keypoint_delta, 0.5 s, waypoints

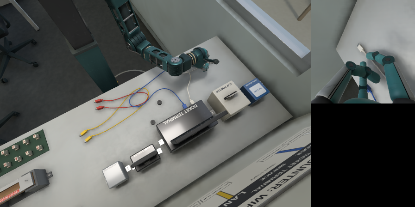R 225 744 530, 54 75 37, -62 66 -42, 27, tips 0 29 107, 16 9 153, -15 9 152. Base. Camera 798, -4 93 37, 100 5 0

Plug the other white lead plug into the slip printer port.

R547528520467529495464513498t500500499i500500500m500500500 B500500500
